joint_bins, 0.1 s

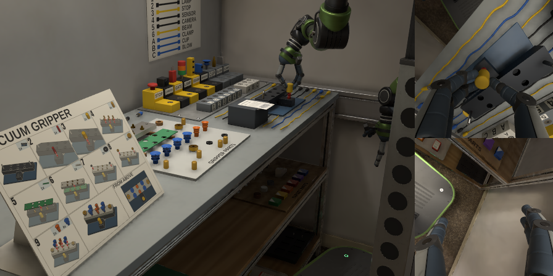R joints 14 -34 74 14 -48 16, 147 -236 720, 44 -24 -87, 64 -60 49, 126, tips 0 -75 146, 12 74 147, -12 74 147. L joints -45 15 77 -37 -98 -82, 449 -66 959, -2 -3 -100, 55 83 -4, 15, tips 0 16 145, 12 -18 146, -12 -15 146. Torso joints 823. Base. Camera -642 1526 1440, 65 -67 -35, -71 -70 1

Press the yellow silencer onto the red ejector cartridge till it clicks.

128 128 128 128 128 128 255 128 128 128 128 128 128 128 128 128 129 128 127 129 130 128 0 128 128 128 128 128 128 128 128 128 128 128 128 128
